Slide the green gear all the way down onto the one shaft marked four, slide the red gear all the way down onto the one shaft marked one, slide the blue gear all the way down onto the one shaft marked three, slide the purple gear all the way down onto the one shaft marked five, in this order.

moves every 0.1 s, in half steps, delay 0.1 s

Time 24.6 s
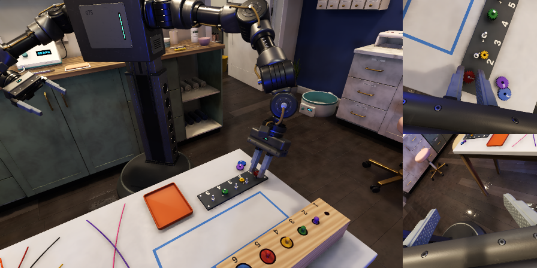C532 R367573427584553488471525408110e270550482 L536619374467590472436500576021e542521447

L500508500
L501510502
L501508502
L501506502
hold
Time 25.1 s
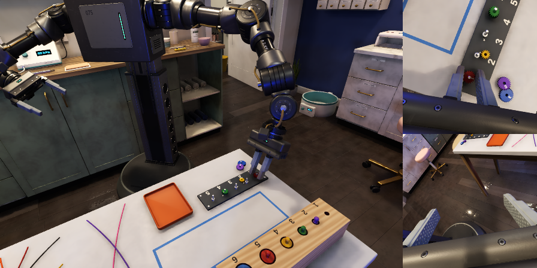C532 R367573427584553488471525408110e270550482 L536621374467590472435500576021e542522447

hold
hold
L501502502500500500510
L501502502500500500507
hold
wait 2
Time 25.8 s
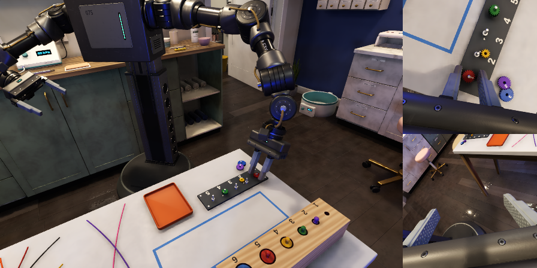C532 R367573427584553488471525408110e270550482 L536621375467590472435500576028e542523447

hold
hold
hold
L499498498
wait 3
L498488501500498500500
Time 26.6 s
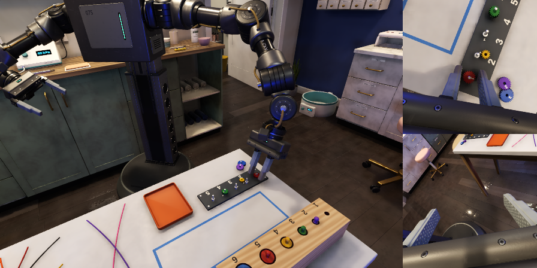C532 R367573427584553488471525408110e270550482 L535621374467590472436500576028e541523447

L499476503500492500500
L495468512500480500500
L488468527502470499513
L478476549502462499500
L470486564500460500500
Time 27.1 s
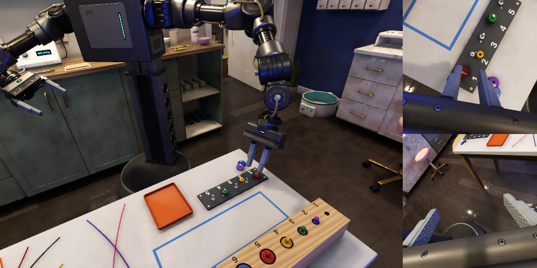C532 R367573427584553488471525408110e270550482 L533614379473590467422500562037e548518457

L472498568500460500500
L475508559500462500500
L483518537500470500500
L490522522502478499500
L496518508502488499500
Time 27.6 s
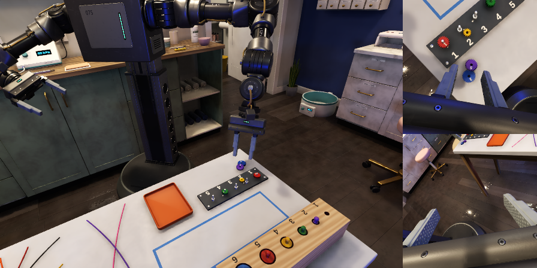C532 R367573427584553488471525408110e270550482 L528616392484590460407500538041e554518469

hold
L500504500500498500500
hold
hold
hold
L500508500
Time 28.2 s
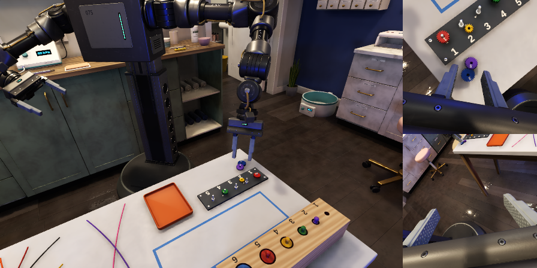C532 R367573427584553488471525408110e270550482 L528618392486591460406500534041e554518468

L500516500
L499522503
L499522503
L500518500
L500510500
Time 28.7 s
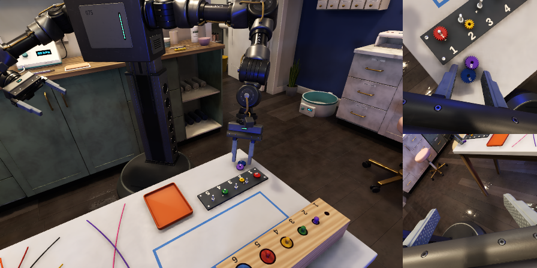C532 R367573427584553488471525408110e270550482 L528623392486591460406500534041e553520466

L500504500
hold
hold
L500500500498500501460
hold
hold
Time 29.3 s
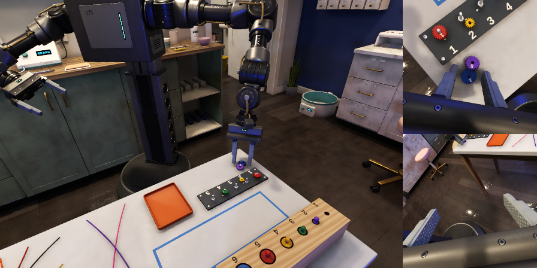C532 R367573427584553488471525408110e270550482 L528623392486591460406500534037e553520465

hold
hold
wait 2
L501500504
L502498508
L503498510
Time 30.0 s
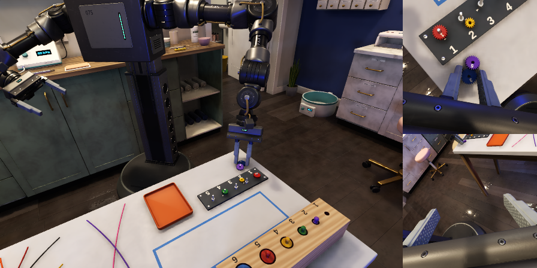C532 R367573427584553488471525408110e270550482 L528623392486590460406500534027e553520466

L504498511
L504496513
L504494511
L502482506500504500500
L500470500500508500500
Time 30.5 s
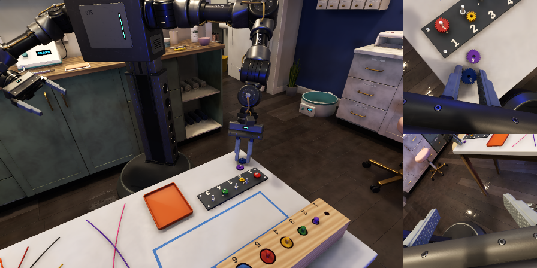C532 R367573427584553488471525408110e270550482 L529623395486590460406500534027e554519469

L498460492500518500500
L493460485502528499500
L489468472503534501500
L485482461501536502500
L482494451500538500500
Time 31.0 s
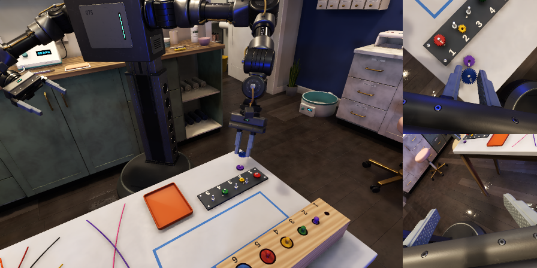C532 R367573427584553488471525408110e270550482 L528614393479591463413500550027e554518470

L481498449499538498500
L484500451500536500500e466494435
L485500452500536500500e463494430
L484498451500536500500
L483500453500536500500
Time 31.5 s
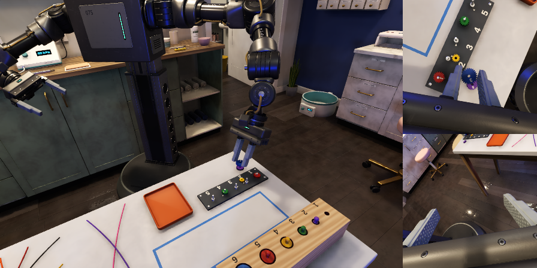C532 R367573427584553488471525408110e270550482 L523613380467590472435500576027e547518454

L483502453500536500500
L485504454499536498500
L484506459499536498500
L487506466500534500500
L493508477500528500500
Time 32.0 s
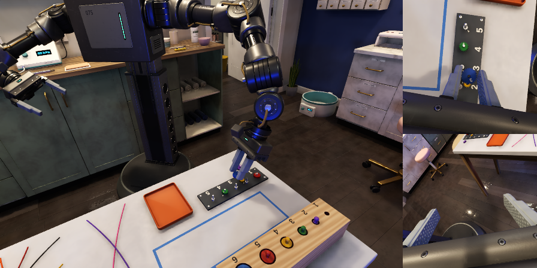C532 R367573427584553488471525408110e270550482 L519614368461591484463500593027e533519436

L496508489500522500500
L499506496
L500504500500506500500
hold
hold
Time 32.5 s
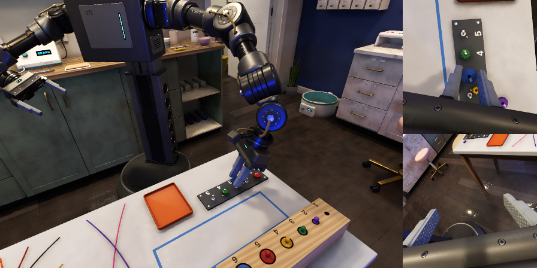C532 R367573427584553488471525408110e270550482 L518616365458590491478500598027e524523429

hold
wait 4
L501502502
L501506502
L500508500
L500508500
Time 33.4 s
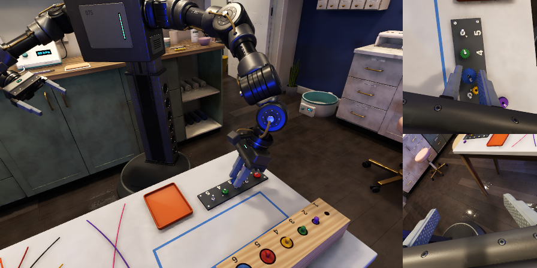C532 R367573427584553488471525408110e270550482 L518617365458590491479500598027e523524428

L500508500
L500508500
L501508502
L501508502500500500500
hold
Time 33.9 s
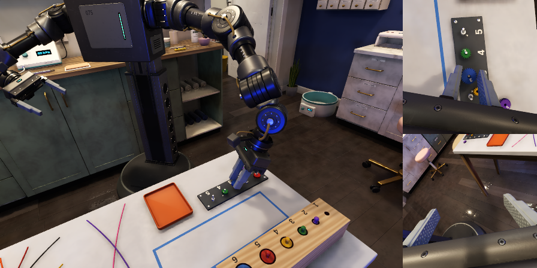C532 R367573427584553488471525408110e270550482 L518618365458590491479500598027e523525428

hold
hold
L499502503
L499506503
L501510502
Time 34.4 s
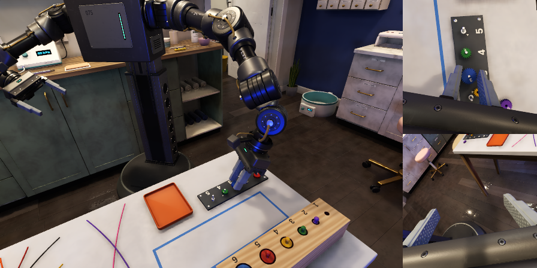C532 R367573427584553488471525408110e270550482 L518619365458590490479500598027e523525428

L501510502
hold
L499502503
hold
hold
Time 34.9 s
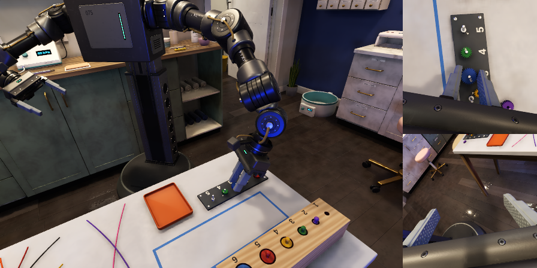C532 R367573427584553488471525408110e270550482 L518620365458590491479500598027e523526428

L501502502500500500510
L501502502500500500507
hold
hold
hold
hold
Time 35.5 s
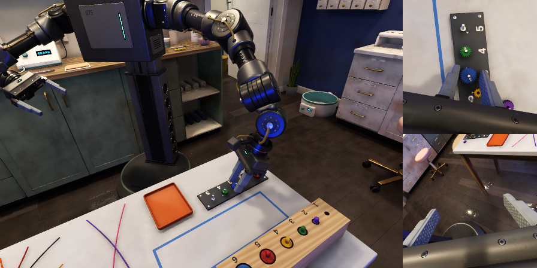C532 R367573427584553488471525408110e270550482 L518621365458590491479500598034e523527428

hold
hold
L497498499
hold
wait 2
L500488500500498500500
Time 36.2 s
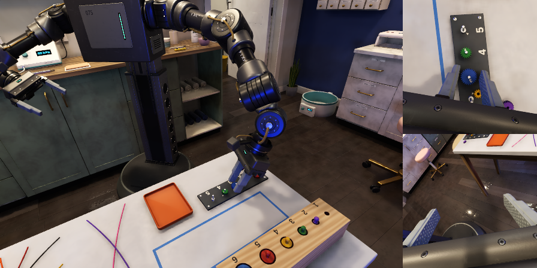C532 R367573427584553488471525408110e270550482 L518621365458590491479500598034e522526428

L500476500500492500500
L501468504500480500500
L502470508500470500504
L506476513500464500500
L508486518500462500500
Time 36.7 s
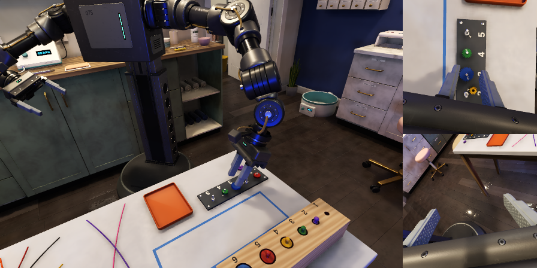C532 R367573427584553488471525408110e270550482 L519614366461590483460500592038e532520435

L507494521500462500500
L507498523500462500500
L507498523501460502500
L507498523501460502500
L507498523500462500500
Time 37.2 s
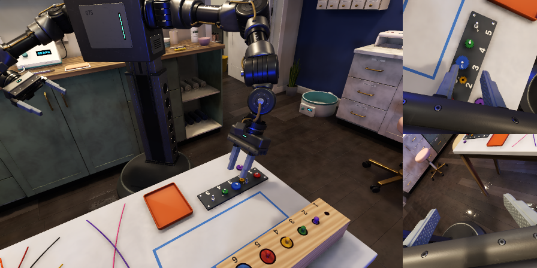C532 R367573427584553488471525408110e270550482 L520613371468590472434500575038e541519446

L508500525500462500500
L508500525500462500500
L507500523500462500500
L507500523500462500500
L508500525500462500500
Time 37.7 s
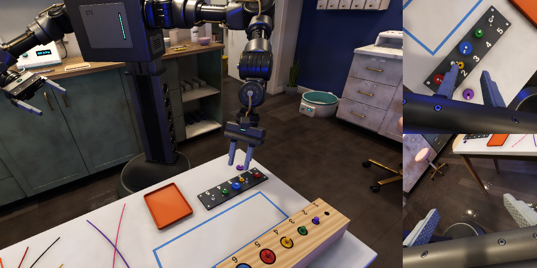C532 R367573427584553488471525408110e270550482 L522613377480590462412500548038e548519456

L508500525500462500500
L510500524500460500500
L510502524500460500500
L510504524500462500500
L507510521500464500500
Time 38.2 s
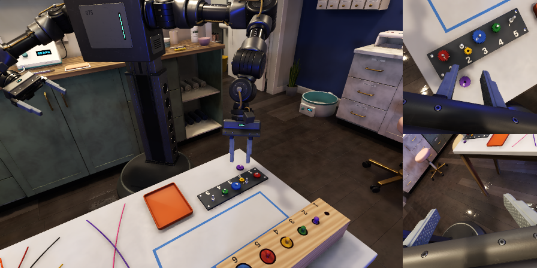C532 R367573427584553488471525408110e270550482 L525614384494590458401500514038e551519462

L506514517500464500500
L504518511500470500500
L502518506500478500500
L501514504500488500500
L501506502500494500500
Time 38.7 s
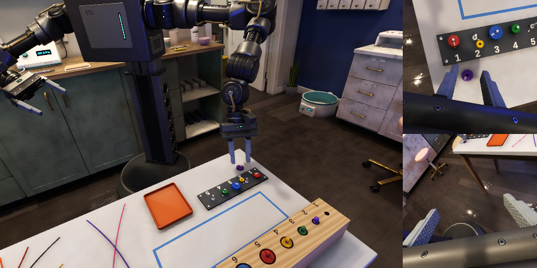C532 R367573427584553488471525408110e270550482 L526617387505590457401500488038e551520461

hold
hold
L500508500
L501518502
L501524502
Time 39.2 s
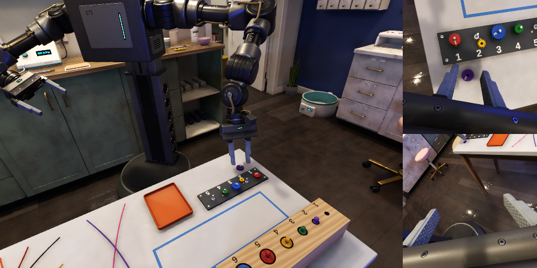C532 R367573427584553488471525408110e270550482 L526619387506590457401500487038e550520460

L500522500
L500516500
L501512502
hold
hold
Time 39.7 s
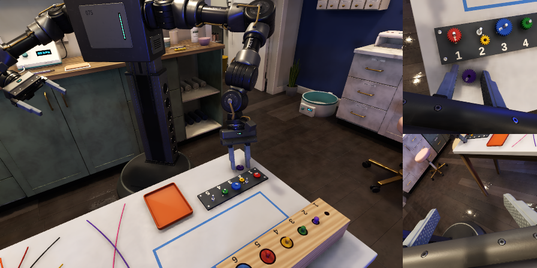C532 R367573427584553488471525408110e270550482 L526624387505590458401500487038e549522459

hold
L500500500500500500462
hold
hold
hold
hold
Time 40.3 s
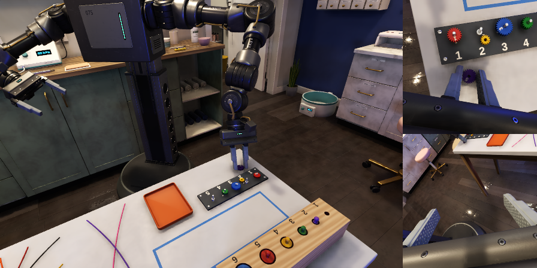C532 R367573427584553488471525408110e270550482 L526624387505590457401500487024e549522459

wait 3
L498482501
L497466497500498500500
L492456488500494500500
L483458474500490500500
L466468454500486500500e473488450
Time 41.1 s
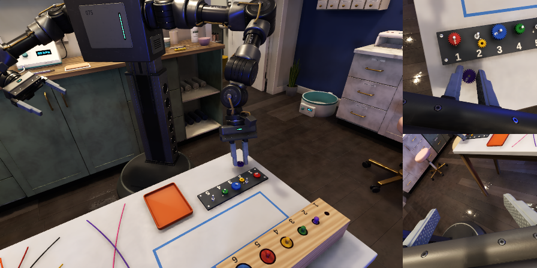C532 R367573427584553488471525408110e270550482 L526618386506590457401500485024e550521460

L456480435500486500500e456496428
L447490422501486497500e442500414
L446500425501486497500
L445500421499486498500
L446502425500486500500
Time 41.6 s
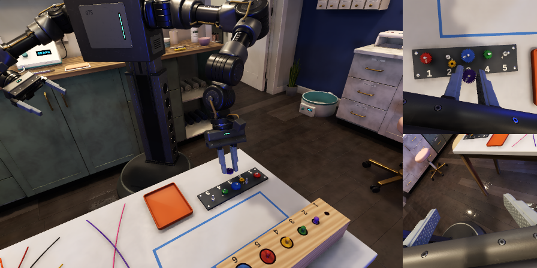C532 R367573427584553488471525408110e270550482 L513614368512590459404500472024e535521439

L451504434500486500500
L461508445500486500500
L476508464498490501500
L486508482498492501500
L496506493
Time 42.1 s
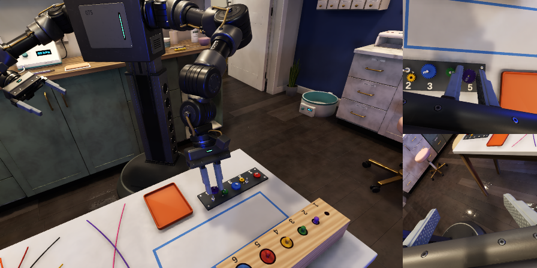C532 R367574427584553488471525408110e270550482 L503615354516590461408500462024e522524427

hold
hold
hold
L500504500
L500508500
L500510500
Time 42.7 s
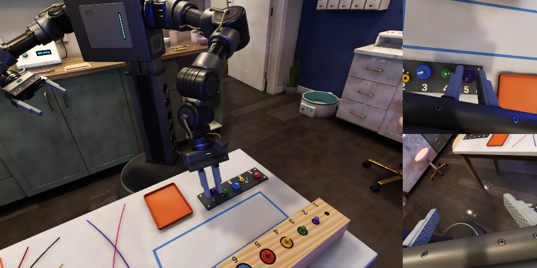C532 R367573427584553488471525408110e270550482 L503616354517590460408500461024e521524427

L500508500
L500508500
L501508502
hold
hold
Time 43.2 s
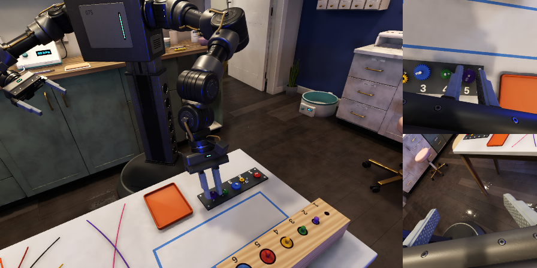C532 R367573427584553488471525408110e270550482 L503618354517590460408499461024e521525427

hold
hold
hold
L500500500
hold
L500502500
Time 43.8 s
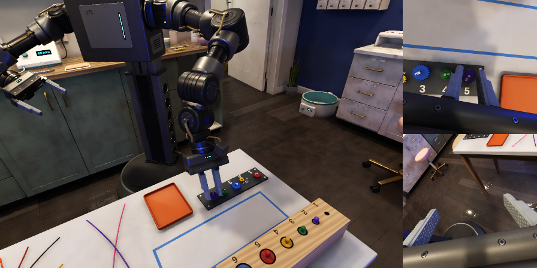C532 R367573427584553488471525408110e270550482 L503619354517590460408500461024e521525427

hold
hold
hold
L501504502
L503508501
L503510501
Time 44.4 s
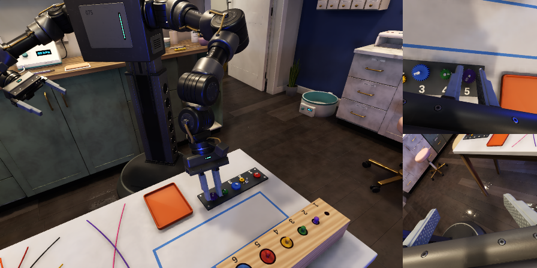C532 R367573427584553488471525408110e270550482 L503620354516590460408499461024e521526427

L503510501
hold
hold
L500502500502500499510
L500502500502500499507
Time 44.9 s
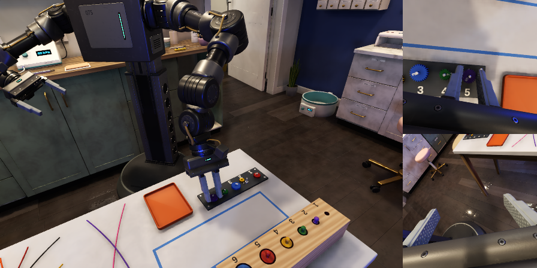C532 R367573427584553488471525408110e270550482 L503621354517590460408499461024e520527427

hold
hold
L500500500
hold
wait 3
L500484500
